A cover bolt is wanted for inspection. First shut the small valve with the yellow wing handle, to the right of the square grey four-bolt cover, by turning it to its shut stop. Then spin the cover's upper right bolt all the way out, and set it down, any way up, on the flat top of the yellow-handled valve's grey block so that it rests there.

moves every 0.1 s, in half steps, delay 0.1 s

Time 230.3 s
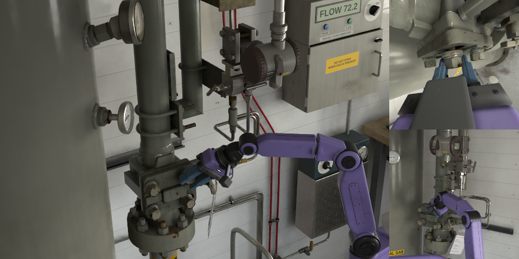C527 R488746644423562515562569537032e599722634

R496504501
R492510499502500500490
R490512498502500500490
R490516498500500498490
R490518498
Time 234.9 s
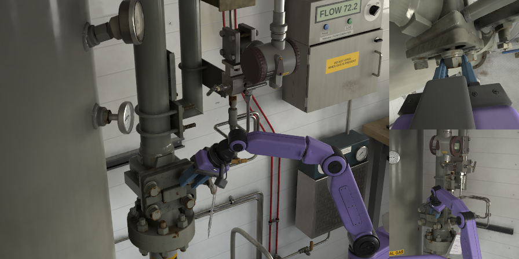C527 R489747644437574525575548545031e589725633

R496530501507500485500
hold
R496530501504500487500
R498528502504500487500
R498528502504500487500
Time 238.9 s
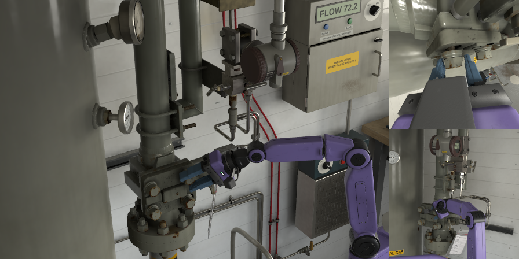C527 R488745643410544508544586526043e605720634

R498496500491500517500
hold
R500500500
hold
R500500500500500500487
hold
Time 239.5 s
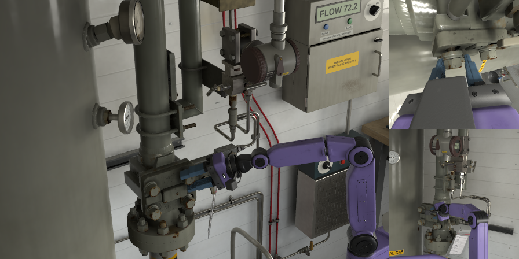C527 R487745643406534505535591521043e608720635

hold
hold
R500502502
R494502499500500500500
R490504498498500502490
R488508498498500502490
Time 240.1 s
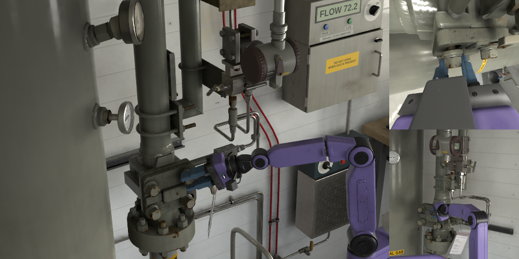C527 R487745643406534505534592521031e608720635

R486512497500500500490
hold
R487514496
R485514495503500494500
R485516495503500492500
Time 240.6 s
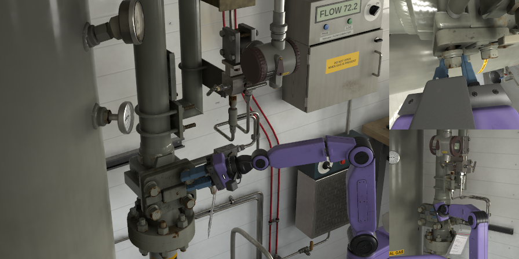C527 R487745643406533505533592520031e608720635

R485518495505500493500
R483520495506500491500
R483520495506498489500
R483522493506498489500
R483522493506498487500
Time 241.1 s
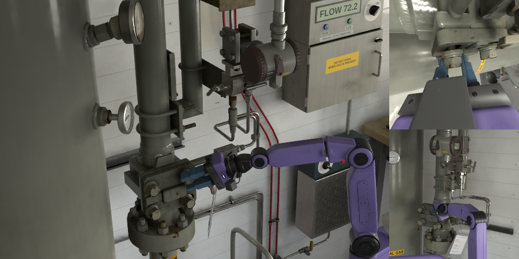C527 R487745643407536507537590522031e607720634

R483522493506498487500
R483522493506498487500
R483522493506498487500
R483522493506498487500
R483522493506498487500
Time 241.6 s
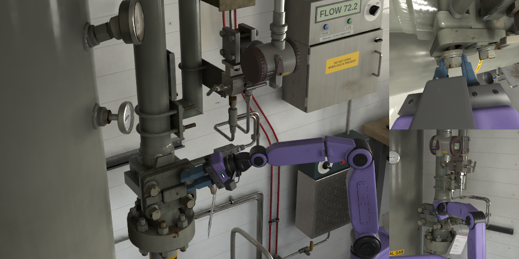C527 R487745643409540508540588524031e606720633

R483522493506498487500
R485524493506498487500
R485524493507498485500
R485524493507498485500
R485524493507498485500
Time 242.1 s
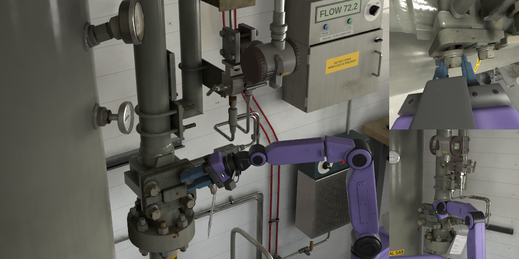C527 R487745643410542508543587526031e606720633

R485524495507498485500
R485524495509498483500
hold
R485524493507498483500
R487524496507498483500
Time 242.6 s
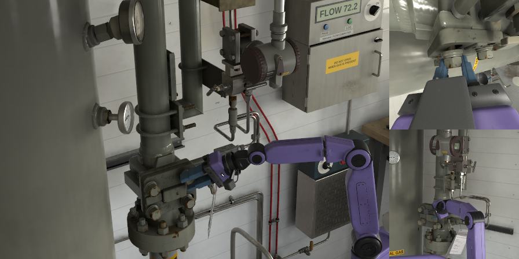C527 R487746643411545509545585527031e605720633

R487524496507498483500
R487524496507498483500
R487524496507498483500
R487526496507498483500
R487526496507498485500
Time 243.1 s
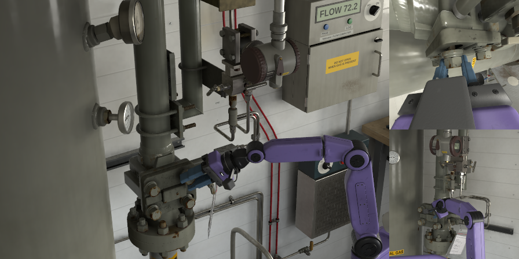C527 R488746643413548510549582529031e604721633

R487526496507498485500
R487526496507498485500
R487526496507498485500
R489526496507498485500
R489526496507498485500
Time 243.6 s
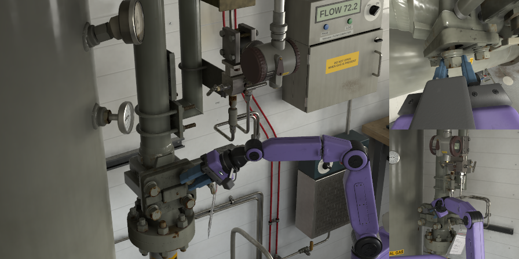C527 R488746643415552512553579532031e603721633

hold
R489524496506498489500
R489524496506498487500
R491522496506498487500
R490522498506498487500
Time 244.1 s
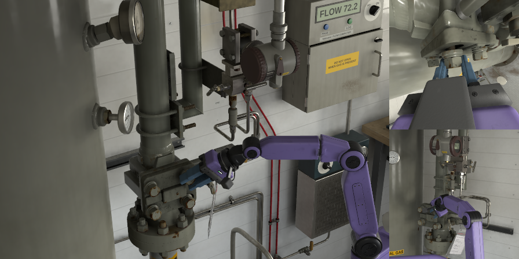C527 R488746643419557514558574535031e601721633

R492520499506498487500
R494516499506498487500
R496514501506498487500
R496512501504500491500
hold
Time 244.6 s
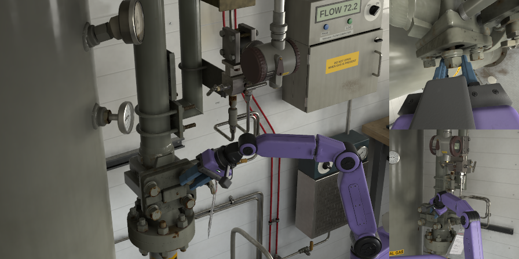C527 R488746643425564517565566539031e597722633

hold
R496512501503500494500
R496514501506500487500
R496518501509500483500
R498520502509500481500
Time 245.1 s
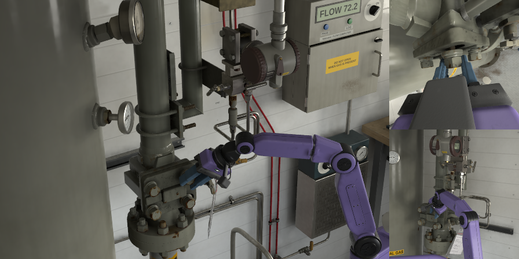C527 R489747644430568520569559542031e594723633

R498520502509500481500
R498522502507500483500
R496522501506500487500
R496524499504500489500
R496524499504500489500
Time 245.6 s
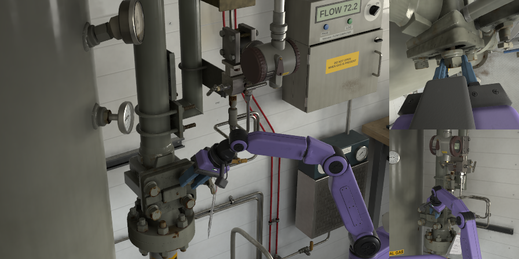C527 R489747644437574524575549545031e590725632

R496526499504500489500
R496526499504500489500
R498528502506500487500
R498528502506500487500
R498528502504500487500
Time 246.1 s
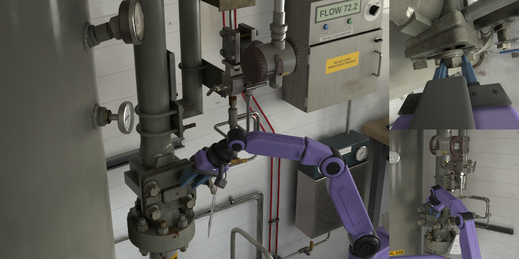C527 R489747644439575526576546546031e588725632

R498528502504500487500
R498528502506500487500
R498528502506500487500
R498528502507500485500
R500528502507500485500
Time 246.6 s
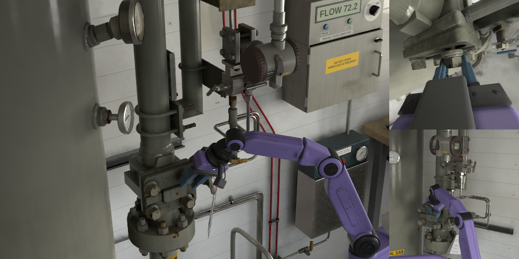C527 R489747644442576527578542547031e586726632

R500528502507500485500
R500528502507500485500
R500528502507500483500
R500528502507500483500
R500528502507500483500
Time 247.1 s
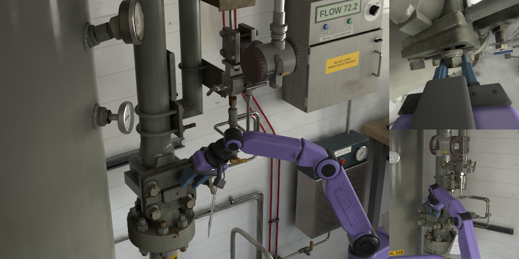C527 R489747644444578529579539547031e584727632

R502528502507500483500
R502528502507500483500
R502528502508500481500
R502528502508500481500
R502528502508500481500
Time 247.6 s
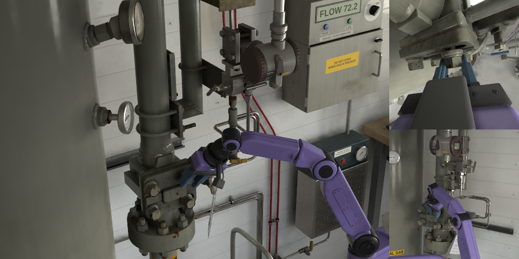C527 R489747644447579531580536548031e582728632

hold
R502528502507500483500
R502528502508500481500
R504528503508500481500
R504528503507500483500
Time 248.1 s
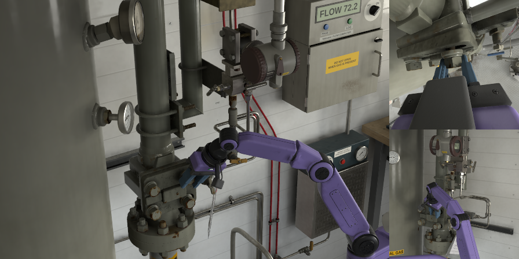C527 R490747644450580532581531549031e580729632

R504528503507500483500
R504528503507500483500
R504528503507500483500
R504528503507500485500
R504526503507500485500
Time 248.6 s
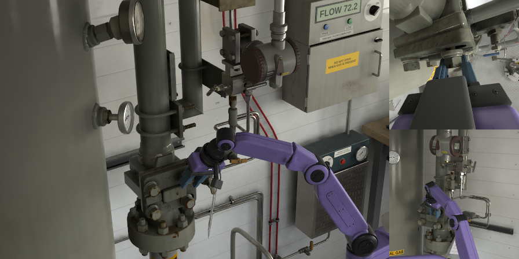C527 R490747644453581535583526550031e577730631

R503526505509502485500
R503524505508502487500
R503522505510502488500
R503518505515502484500
R503514507517502485500
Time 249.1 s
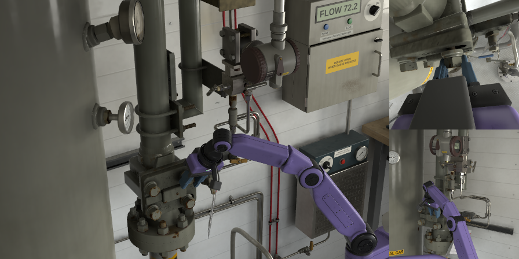C527 R490748645458582539584518551031e573733631

R503512507514502488500
R501512504510502492500
hold
hold
R500506502
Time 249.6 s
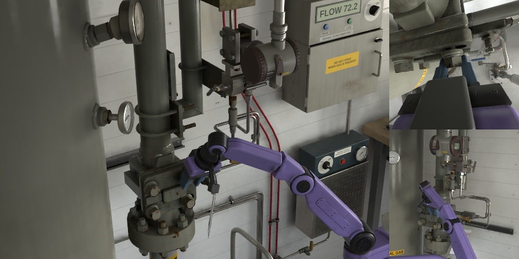C527 R490748645464582545585509551031e567737629

R500502500500502500512
hold
hold
hold
R498496500497500504500
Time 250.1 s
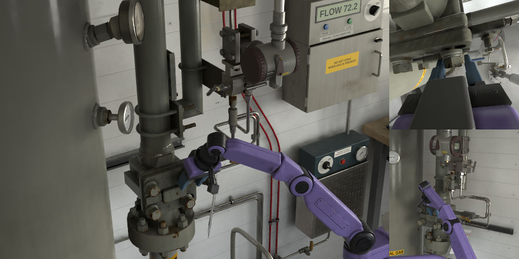C527 R491748645465582546586508551043e566738629

R496494499485498516500
R494494497475498528500
R497494493473498536500
R496496497474500540500
R496496497476502542500
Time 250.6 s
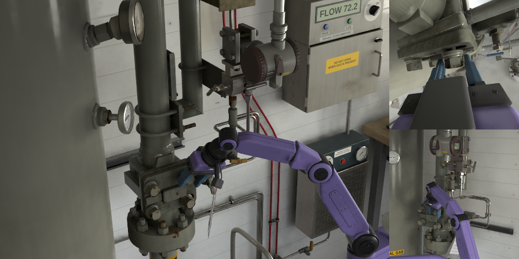C527 R489747644443577529579540547043e585727632

R496496497478502543500
R496496497478500541500
R496496497478500541500e559482509
R496496497478502541500
R496496499479502539500
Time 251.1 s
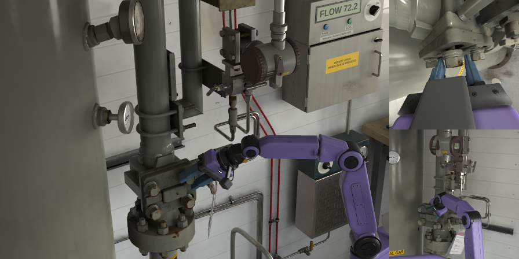C527 R488746644417553516556576533043e603721633

R496496499482502533500
R496498497487500526500
R496500497493500515500
hold
hold
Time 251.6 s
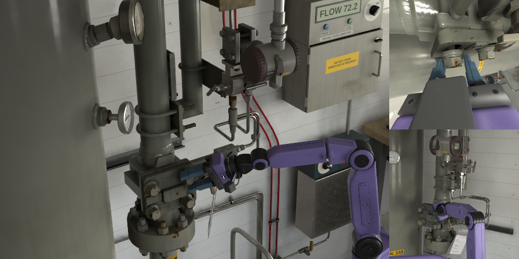C527 R488745643408537512539589524043e607720632

hold
hold
R500498502
R499498504500500500487
hold
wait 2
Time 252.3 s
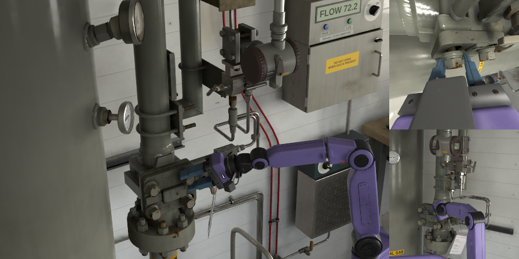C527 R488745644408537512539589524041e607720632

hold
hold
R499500504
R494502501500502500496
R490506498500502500490
R488508500500500500490e488500508
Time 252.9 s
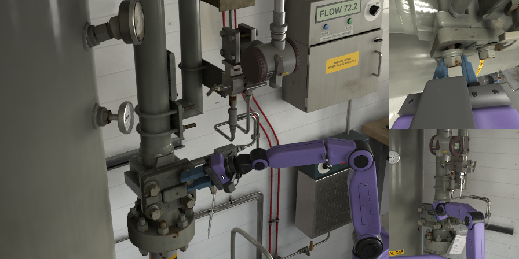C527 R487745643408538513540589523031e607720632

R486512499500498500490e488500510
R488512500503498496490e486502508
R488514500506500491500e482502509
R488516500508500487500
R488516500508498487500
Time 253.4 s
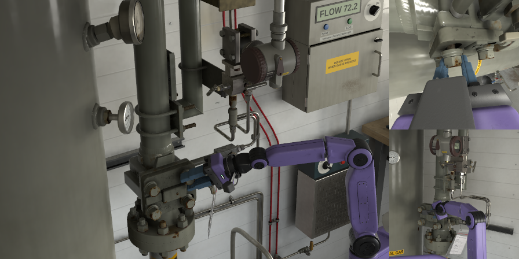C527 R488745643410541514543586526031e606720634

R488518500508498487500
R488518500508500487500
R488518500508500487500
R488520500506498489500
R486520499506498491500
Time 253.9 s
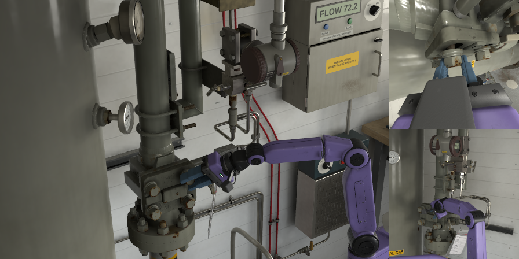C527 R488746643414548516551581530031e604720634

R486522499506500489500
R486522499508500489500
R486524499508500489500
R486524499506498489500
R486524499506498487500
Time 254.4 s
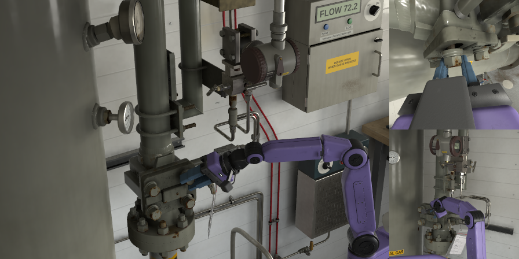C527 R488746643416551517554578532031e603720634

hold
R488524500506498487500
R488524500508498487500
R488524500508500487500
R488524500508500487500
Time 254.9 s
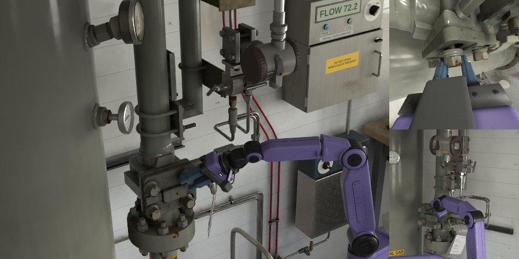C527 R488746643417553518556576534031e602721634

R488524500509498485500
hold
R488526500509498485500
R488526500509500485500
R490526500509500483500
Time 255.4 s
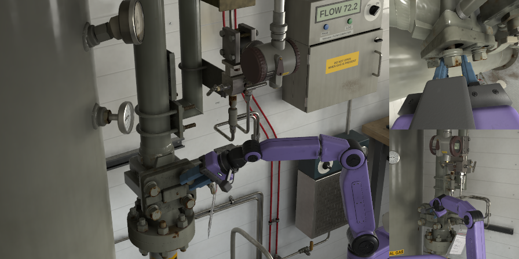C527 R488746643419555519558573535031e601721634

hold
R490526500509498483500
hold
R490526500509500483500
hold
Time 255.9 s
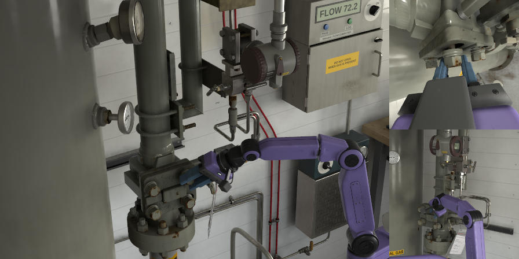C527 R488746643421557521561571536031e600721634

R490526500509498483500
hold
R490526500509498483500
R492526501
R492526501507500485500
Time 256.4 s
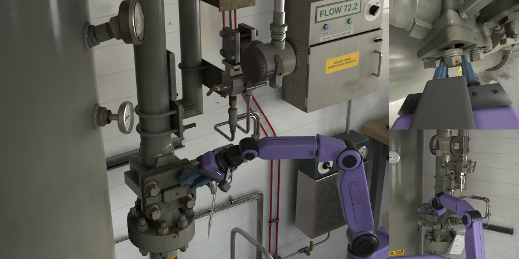C527 R488746643423560522564567538031e599721634

R492526501507500485500
R492526501507500485500
R492526501507500485500
R492526501507500485500
R492526501506500487500
